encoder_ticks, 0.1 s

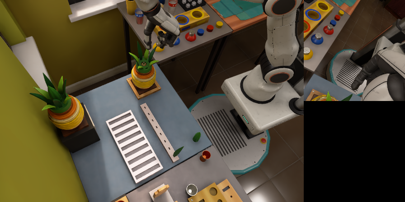R joints 28 20 77 -56 133 104, 494 -271 272, 24 5 -97, -97 5 -24, 23, tips 21 35 176, 21 97 178, 9 63 99, -14 58 90, -31 57 80. Torso joints 461. Base. Camera 793 313 982, -22 -43 -88, -92 39 4
2369,2273,2928,1410,3557,3226,23,21,35,176,21,97,178,9,63,99,-14,58,90,-31,57,80,461,0,0,2048

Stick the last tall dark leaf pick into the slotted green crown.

2350,2244,2964,1426,3554,3249,22,21,35,176,21,97,178,9,63,102,-14,58,93,-31,57,82,461,0,0,2048
